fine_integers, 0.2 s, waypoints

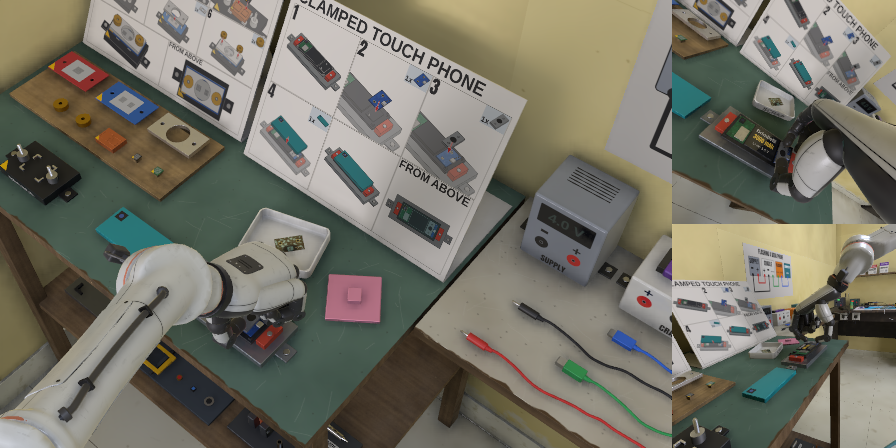R 489 266 29, 0 -1 -100, 98 20 0, 12, tips 24 42 153, 25 88 155, 9 62 104, -14 57 93, -30 56 84. Camera 179 -301 1050, 39 48 -78, 78 -63 0
48860,26640,2885,19891,24258,-48,1152,2418,4208,15342,2510,8809,15462,870,6171,10381,-1406,5698,9310,-3000,5552,8404

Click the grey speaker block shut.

48778,26608,1953,19913,24259,-115,847,2403,4462,15379,2477,8749,15568,883,6175,9861,-1407,5701,8879,-2909,5604,7988
